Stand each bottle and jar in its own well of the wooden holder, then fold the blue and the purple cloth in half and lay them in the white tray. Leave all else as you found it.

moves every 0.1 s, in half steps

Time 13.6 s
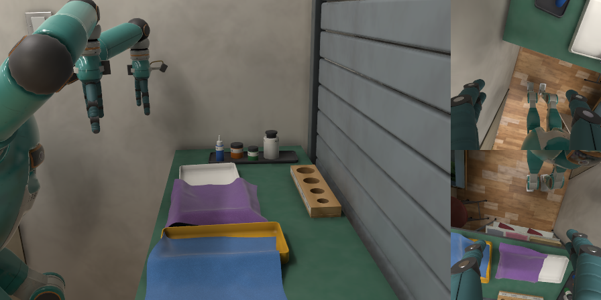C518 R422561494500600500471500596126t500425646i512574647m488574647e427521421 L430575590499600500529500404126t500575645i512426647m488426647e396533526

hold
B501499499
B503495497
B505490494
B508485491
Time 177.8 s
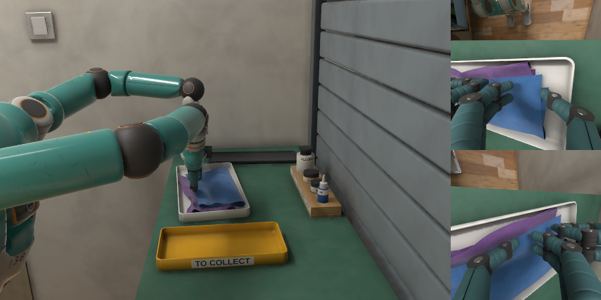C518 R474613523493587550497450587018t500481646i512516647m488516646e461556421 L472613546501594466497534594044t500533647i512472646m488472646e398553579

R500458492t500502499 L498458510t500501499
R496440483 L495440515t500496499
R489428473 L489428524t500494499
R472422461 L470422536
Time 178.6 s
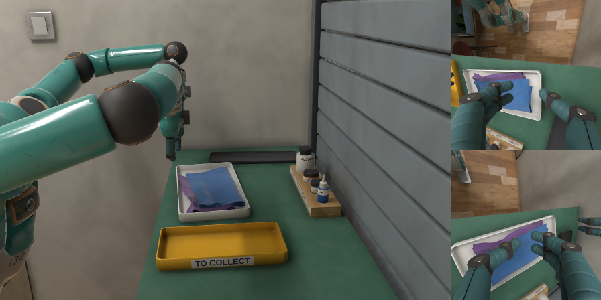C518 R461586508493586550497450587016t500483646i512516647m488516646e464536403 L459586560501594466497534594041t500530646i512472646m488472646e383540579

R450454456 L446452541
R462468467 L459468530
R474478478 L473478521
R488490489 L487490512
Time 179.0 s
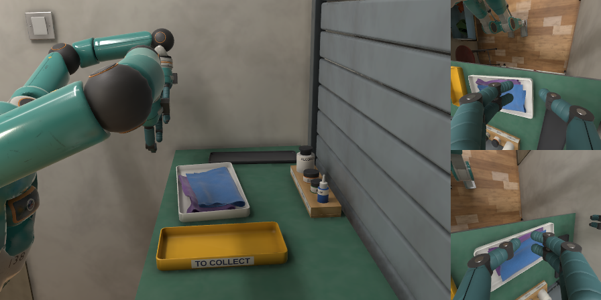C518 R453578501493586550497450586016t500483646i512516647m488516646e463530396 L450579567501594466497534594041t500530646i512472646m488472646e375534578

R499496496
L500500500
hold
Rt500496500i500504500m500504500 Lt500504499i500496500m500496500
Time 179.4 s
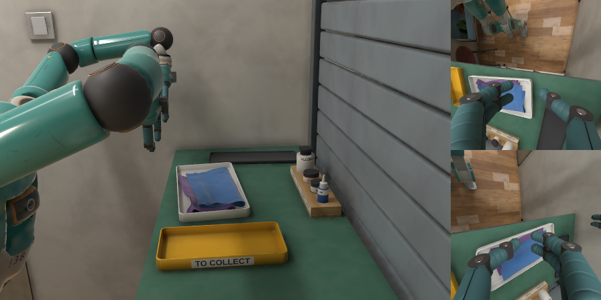C518 R452577500493586550497450587016t500483646i512516647m488516646e463530396 L449578568501594466497534594041t500530646i512472646m488472646e375534577

Rt500487500i500513500m500513500 Lt500507499i500492500m500492500
Rt500480500i500520500m500520500 Lt500507500
hold
hold
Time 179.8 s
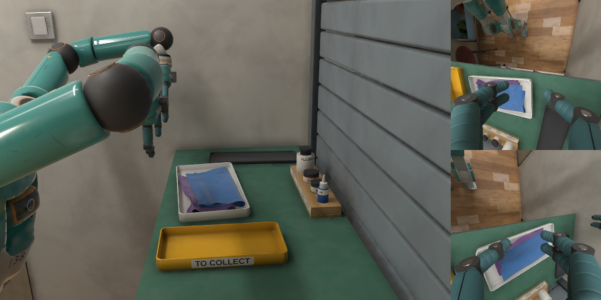C518 R452577500493587550497450587052t500465646i512534647m488534646e463530396 L449578568501594466497534594055t500537646i512465646m488465646e375534578

Ri500504500m500504500
Rt500499500
hold
hold
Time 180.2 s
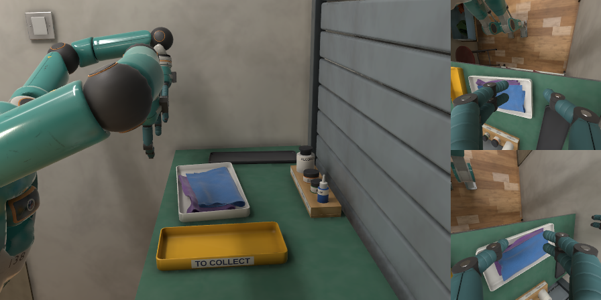C518 R452577500493587550497450587056t500463646i512536647m488536646e463530396 L449578567501594466497534594056t500537646i512464646m488464646e375534578

hold
hold
hold
hold
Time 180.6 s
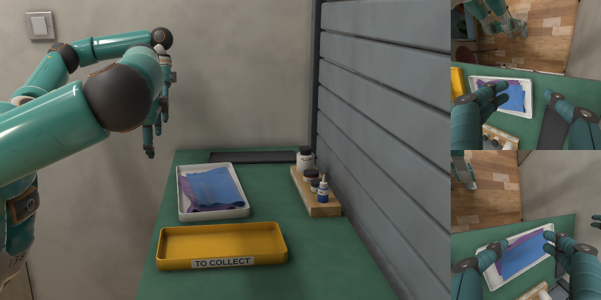C518 R452577500493587550497450587056t500463646i512536647m488536646e463530396 L449578567501594466497534594056t500537646i512464646m488464646e375534578

done
